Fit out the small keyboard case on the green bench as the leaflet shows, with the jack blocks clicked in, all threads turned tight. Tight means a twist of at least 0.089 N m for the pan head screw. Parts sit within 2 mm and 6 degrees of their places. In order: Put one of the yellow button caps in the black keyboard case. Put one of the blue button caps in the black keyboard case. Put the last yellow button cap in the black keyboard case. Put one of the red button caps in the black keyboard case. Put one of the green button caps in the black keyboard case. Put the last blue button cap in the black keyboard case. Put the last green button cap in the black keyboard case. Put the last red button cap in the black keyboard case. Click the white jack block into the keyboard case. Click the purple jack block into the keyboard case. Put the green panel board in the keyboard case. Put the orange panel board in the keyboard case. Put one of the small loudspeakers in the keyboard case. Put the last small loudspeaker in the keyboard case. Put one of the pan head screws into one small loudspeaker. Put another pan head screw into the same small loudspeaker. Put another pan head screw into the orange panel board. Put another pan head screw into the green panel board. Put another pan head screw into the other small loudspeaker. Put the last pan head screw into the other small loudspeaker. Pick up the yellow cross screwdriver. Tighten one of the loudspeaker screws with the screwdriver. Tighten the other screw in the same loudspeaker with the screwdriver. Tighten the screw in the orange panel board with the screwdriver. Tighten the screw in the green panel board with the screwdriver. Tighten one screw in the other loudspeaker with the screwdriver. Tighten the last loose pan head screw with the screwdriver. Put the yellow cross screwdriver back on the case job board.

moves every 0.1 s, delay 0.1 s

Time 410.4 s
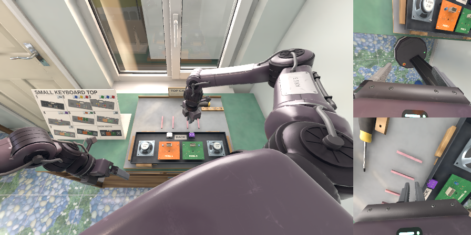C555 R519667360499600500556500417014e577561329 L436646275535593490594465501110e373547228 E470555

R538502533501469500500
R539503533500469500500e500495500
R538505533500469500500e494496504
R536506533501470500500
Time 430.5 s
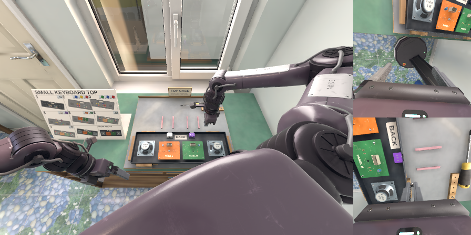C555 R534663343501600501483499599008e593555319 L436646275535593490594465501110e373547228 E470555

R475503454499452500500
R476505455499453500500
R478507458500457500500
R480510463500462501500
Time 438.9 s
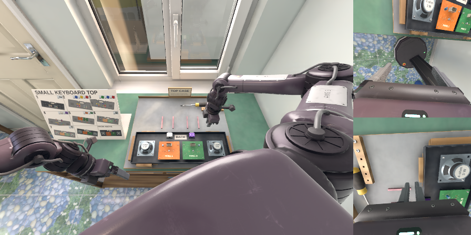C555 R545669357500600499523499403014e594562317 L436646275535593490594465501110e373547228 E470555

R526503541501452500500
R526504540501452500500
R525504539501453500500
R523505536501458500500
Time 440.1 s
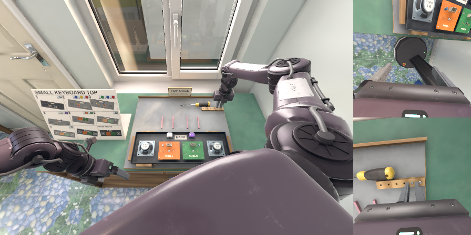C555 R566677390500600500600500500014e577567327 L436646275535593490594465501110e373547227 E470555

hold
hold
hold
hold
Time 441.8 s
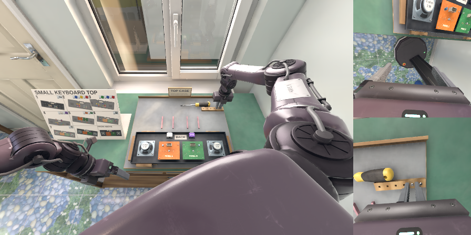C555 R566680390500600499600500500014e576569328 L436646275535593490594465501110e373547227 E470555

R500502499
hold
hold
R500500498501500500486
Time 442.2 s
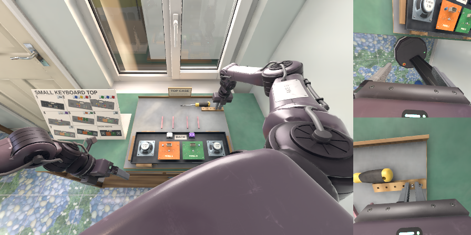C555 R566681391500600500600500500014e575570328 L436646275535593490594465501110e373547227 E470555

hold
hold
hold
hold
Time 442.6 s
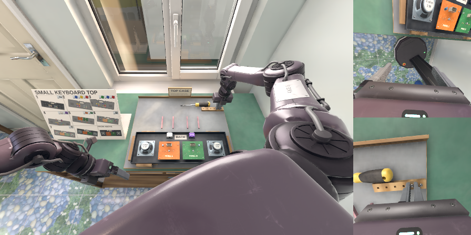C555 R566681391500600500600500500008e576570328 L436646275535593490594465501110e373547228 E470555

hold
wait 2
R499492498
R499484496500498500500
R495478488500488500500
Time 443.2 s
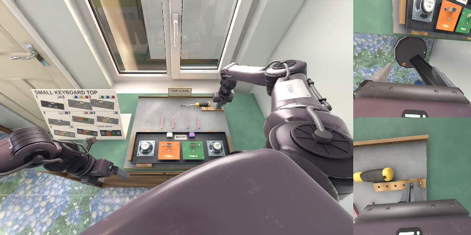C555 R566678390500600500600500501008e578568327 L436646275535593490594465501110e373547227 E470555

R491476476500476500500
R487479464500463500500
R483484455499453500500
R480488451499449500500
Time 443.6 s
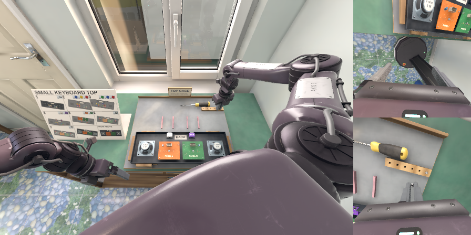C555 R560669376500600501585500552008e590560320 L436646275535593490594465501110e373547227 E470555

R480492450499448500500
R480496450500447500500
R480498451500448501500
R480499451499448501500
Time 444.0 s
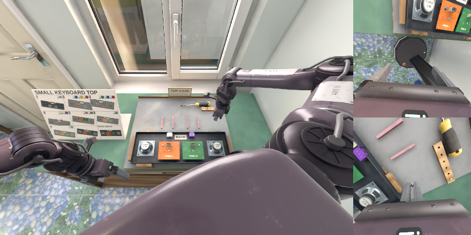C555 R551667355500600501522499597008e598558312 L436646275535593490594465501110e373547228 E470555

R480501452500448500500
R482504455500452500500
R484506459500457500500
R487508467500465500500e496500506
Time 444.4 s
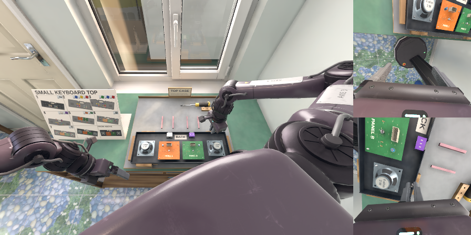C555 R544669336500600500451499587008e601558310 L436646275535593490594465501110e373547228 E470555

R490509475500473500500
R493508485500483500500
R497508491500492500500
R499504496
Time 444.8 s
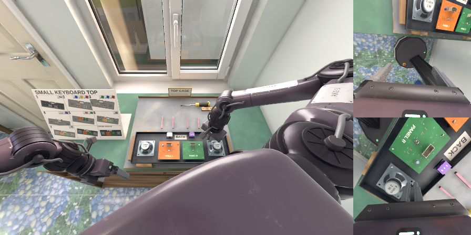C555 R540673328500600500429500570008e599559312 L436646275535593490594465501110e373547228 E470555

R500500499500500500500
hold
hold
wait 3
R500500500
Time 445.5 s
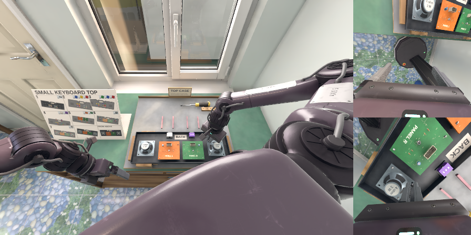C555 R540673328500600500429500570008e599559312 L436646275535593490594465501110e373547228 E470555

hold
hold
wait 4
R500502499
R500504498500499500500
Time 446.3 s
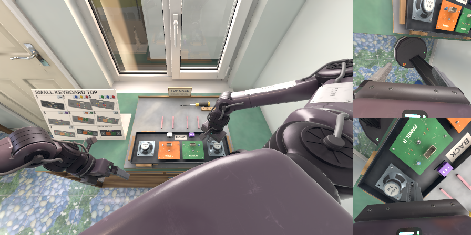C555 R540674328500600500429500570008e598559313 L436646275535593490594465501110e373547228 E470555

R500505498
R500504499
R500503499
R500502499
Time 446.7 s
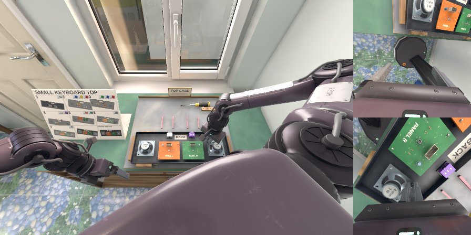C555 R540676328500600500428500570008e597560314 L436646275535593490594465501110e373547228 E470555

hold
hold
R499500499500524500500
R499500499500547500500
R500500499500555500500
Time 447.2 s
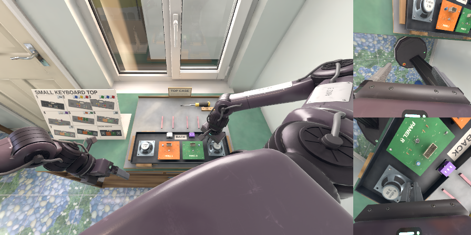C555 R540676328500600500447500585008e597560314 L436646275535593490594465501110e373547228 E470555

R500500499500555500500
R500500499500555500500
R500500499500556500500
R500500499500556500500e498499503
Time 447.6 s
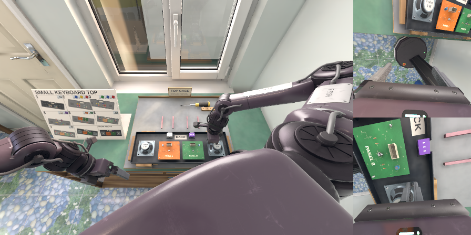C555 R540676328500600500528500596008e598561313 L436646275535593490594465501110e373547228 E470555

R500500499500555500500
R500500499500555500500
R500500499500556500500
R500500499500556500500
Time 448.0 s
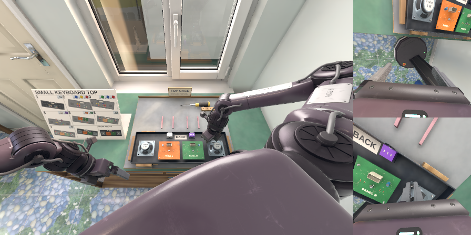C555 R541676329500600500590500543008e598561313 L436646275535593490594465501110e373547228 E470555

R500500499500555500500
R500500499500555500500
R500500499500555500500
R500500498500556500500
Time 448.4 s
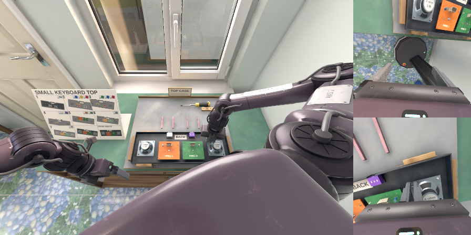C555 R541676329500600500592500461008e598562313 L436646275535593490594465501110e373547228 E470555

R499500498500555500500e498499503
R499500498500555500500
R499500498500555500500
R499500498500555500500
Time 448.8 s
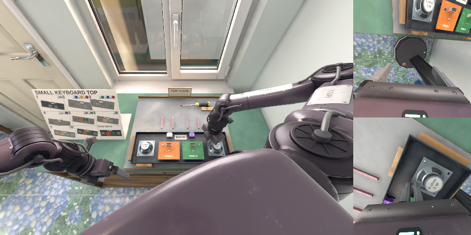C555 R541677328500600500533500405008e598562313 L436646275535593490594465501110e373547228 E470555

R499500498500556500500
R499500499500556501500
R499500499500555501500
R499500499500555500500
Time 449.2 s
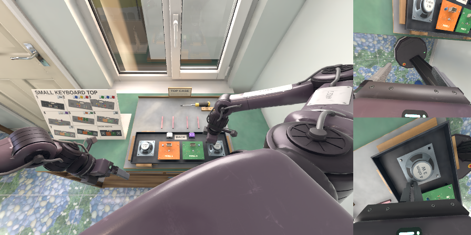C555 R541677328500600500451500413008e598562312 L436646275535593490594465501110e373547228 E470555

R499500499500552500500
R499500499501533500500e498499503
hold
hold
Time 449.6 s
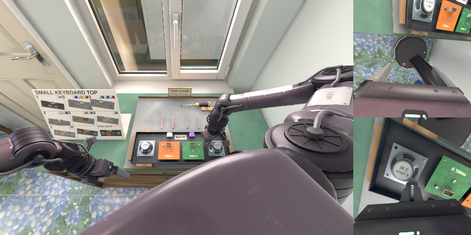C555 R541676328500600500410500456008e598562312 L436646275535593490594465501110e373547228 E470555

hold
R499500499500500501510
R499500499500500501506
hold
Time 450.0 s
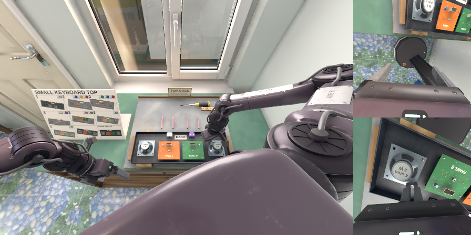C555 R541676328500600500410500456008e598562312 L436646275535593490594465501110e373547228 E470555

R499500499500499500500
hold
hold
hold
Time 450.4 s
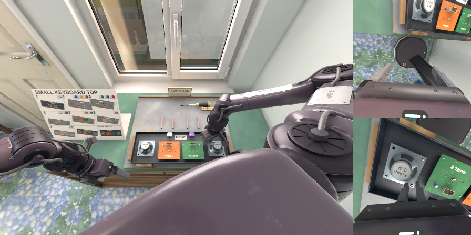C555 R540677328500600500410500456018e598562312 L436646275535593490594465501110e373547228 E470555

hold
hold
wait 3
R500493499
R501487501500498500500
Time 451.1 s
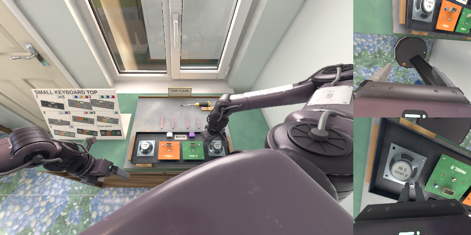C555 R540676328500600500410500456014e599562312 L436646275535593490594465501110e373547228 E470555

R505486508500489500500
R509488517500477500500
R514490528500465500500
R518493536500455500500
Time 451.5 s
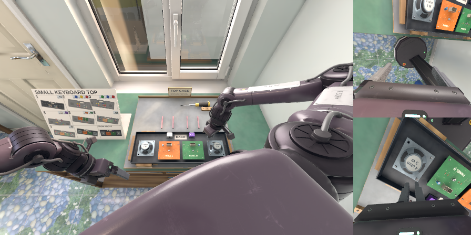C555 R544670336500600500430499429014e601560310 L436646275535593490594465501110e373547228 E470555

R520495540501450500500
R520497540501449500500
R521498540500448499500
R520498540500448499500
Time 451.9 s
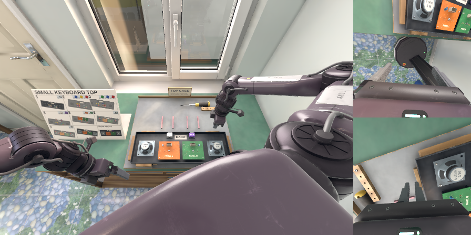C555 R553669354500600499498499400014e599560312 L436646275535593490594465501110e373547228 E470555

R520500540501448500500e487499515
R520501540501448500500e485500515
R520501541501448500500e482503517
R520504539500449500500e477505520
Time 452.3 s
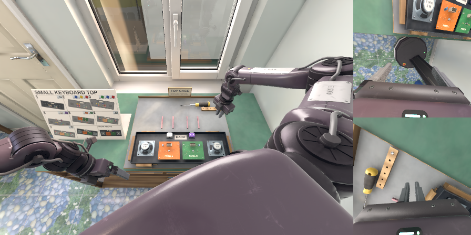C555 R562670372500600499569500428014e593560318 L436646275535593490594465501110e373547227 E470555

R518504537501453500500
R516506532501458500500
R514507525501465500500
R510507520501473500500
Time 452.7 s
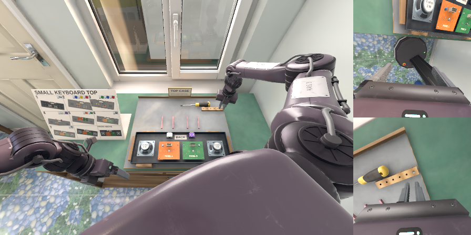C555 R570673387499600499599501483014e583563325 L436646275535593490594465501110e373547227 E470555

R506507512501483499500
R503507505501491499500
hold
R501500499500499500500
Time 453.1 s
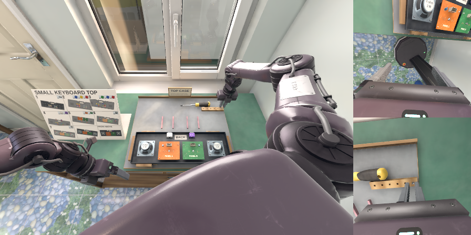C555 R572676390500600500600500500014e579565327 L436646275535593490594465501110e373547227 E470555

hold
hold
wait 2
R499499497
hold
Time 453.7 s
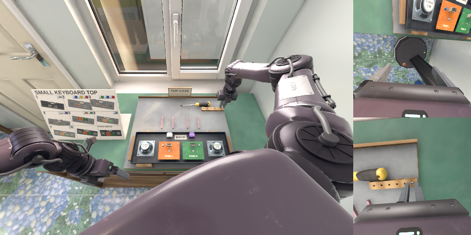C555 R572677391500600500600500501014e578565328 L436646275535593490594465501110e373547227 E470555

R500498498
hold
hold
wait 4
R500502498
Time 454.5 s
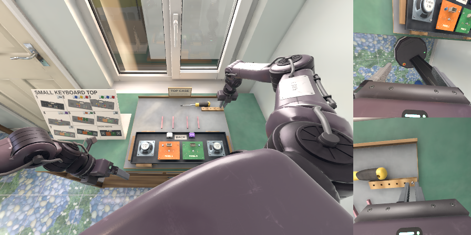C555 R572676390500600500600500501014e578565327 L436646275535593490594465501110e373547227 E470555

R501506498500501500500
R500508498
R499507498
R500505498
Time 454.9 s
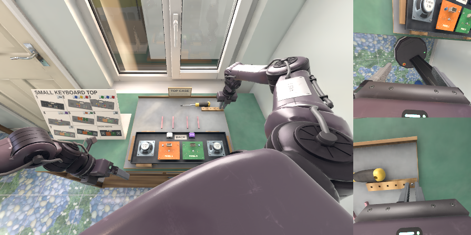C555 R572680390500600499600500500014e577567328 L436646275535593490594465501110e373547227 E470555

R500503499501500500500
hold
hold
hold
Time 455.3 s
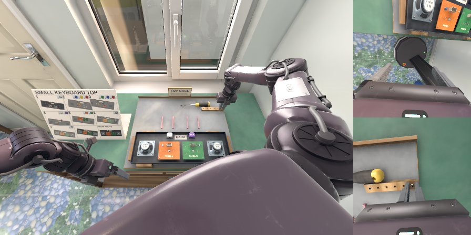C555 R572681390500600500600500500014e577568328 L436646275535593490594465501110e373547227 E470555

R500500498500500500486
hold
hold
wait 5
R499493498
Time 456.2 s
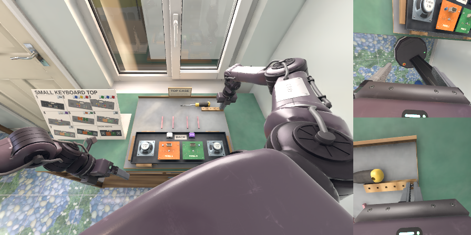C555 R572681390500600500600500500008e577568328 L436646275535593490594465501110e373547228 E470555

R499484497500499500500
R498475490500493500500
R497469480500486500500
R495470468500478500500
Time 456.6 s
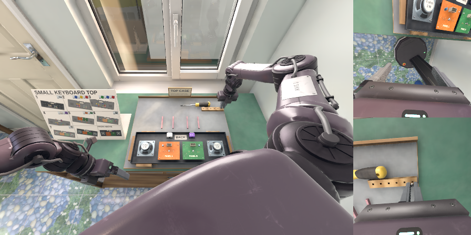C555 R571673387500600500600500508008e585561324 L436646275535593490594465501110e373547227 E470555

R494476459500470500500
R493483455500467500500
R492487455499467500500
R492490455499467500500
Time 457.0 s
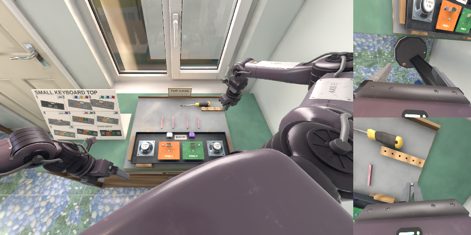C555 R569664370500600501587499550008e599556311 L436646275535593490594465501110e373547228 E470555

R492493456499467500500
R492495455500467500500
R492496455500466500500
R493498455500466500500
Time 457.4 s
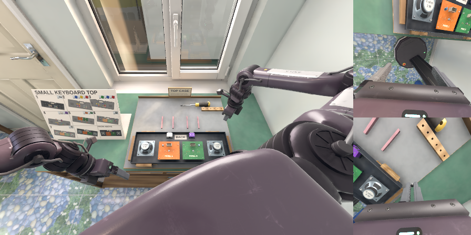C555 R565661351500600501551499586008e608556299 L436646275535593490594465501110e373547228 E470555

R493500455499467500500e511503476
R493501455499467500500
R492502456500467500500
R492505456500467500500
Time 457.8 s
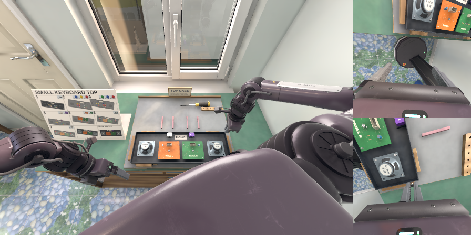C555 R562661332500600500502500600008e613557289 L436646275535593490594465501110e373547228 E470555

R493507458500468500500
R494510462499471500500
R495513467499476500500e498494502
R496516478500484500500e495494511
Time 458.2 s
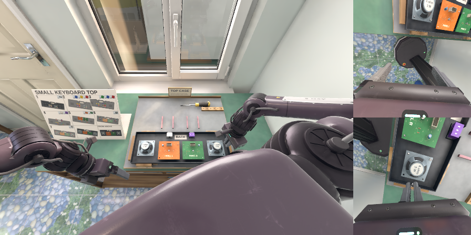C555 R559666315500600500457500590008e614554286 L436646276535593490594465501110e373547228 E470555

R498518488500491500500e494496517
R499515495e494500516
R500510498e496501512
R500505498e498501506
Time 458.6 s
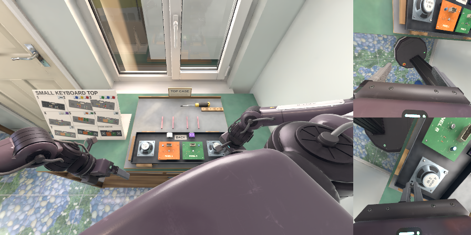C555 R558673310500600499446501584008e612554292 L436647276535593490594465501110e373547228 E470555

R500500499501500500500e500501501
Re500500501
hold
hold
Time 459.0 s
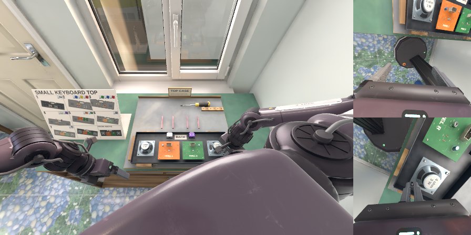C555 R558674310500600500446500584008e612554292 L436646276535593490594465501110e373547228 E470555

hold
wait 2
R500500500
hold
hold
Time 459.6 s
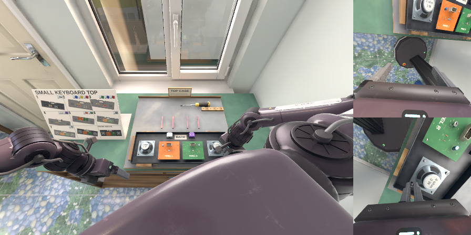C555 R558674311500600500446500584008e611554292 L436646276535593490594465501110e373547228 E470555

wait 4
R500501498500500501500
R500504497
R500505497500499500500
R500504499
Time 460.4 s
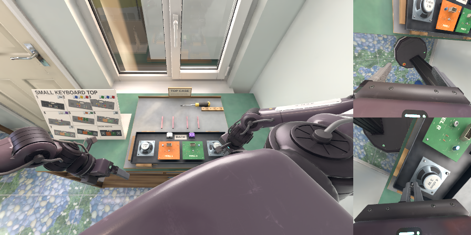C555 R558675310499600500446500584008e611554293 L436646276535593490594465501110e373547228 E470555

R500503499
hold
R500500498
hold
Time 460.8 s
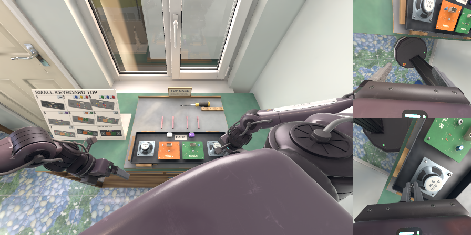C555 R558676310500600500446500584008e611554294 L436646276535593490594465501110e373547228 E470555

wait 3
R500500498
hold
hold
R500500498500523500500
R500500498499545500500
R500500498499553500500
R500500498500554500500
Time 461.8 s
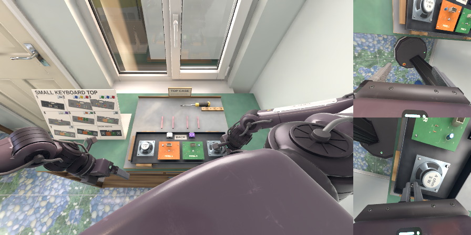C555 R558676310500600500486500599008e611554294 L436646276535593490594465501110e373547228 E470555

R500500498500554500500
R500500498500553500500
R500500498500553500500
R500500498499553500500
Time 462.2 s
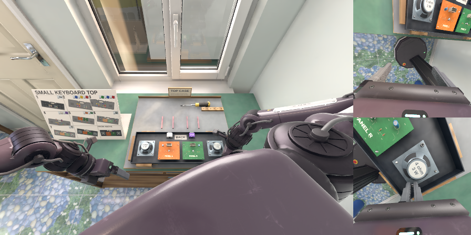C555 R558676310500600500563500578008e611554294 L436646275535593490594465501110e373547228 E470555

R500500498499553500500
R500500498500554500500
R500500498500554500500
R499500498499553500500e500503500
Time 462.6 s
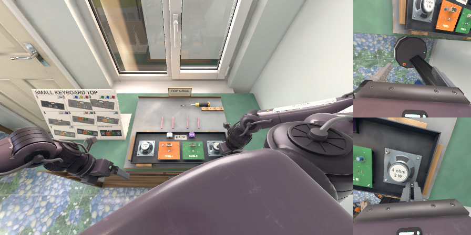C555 R558677310500600500600500508008e611554294 L436646275535593490594465501110e373547228 E470555

R499500498499553500500
R500500498500554500500
R500500498500554500500
R499500498499553500500
